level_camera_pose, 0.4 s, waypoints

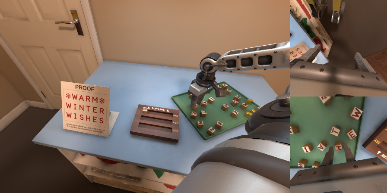R 235 435 417, 0 100 0, -83 0 -56, 32. L -298 196 -5, 0 100 0, -79 0 -61, 110. Base. Head -37 43. Camera 474, 0 68 73, 100 0 0
R559609354500600500417500444032 L425549249500600500421500439110 B500500500 E500500

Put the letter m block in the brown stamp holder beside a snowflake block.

R559611354500600500417500444032
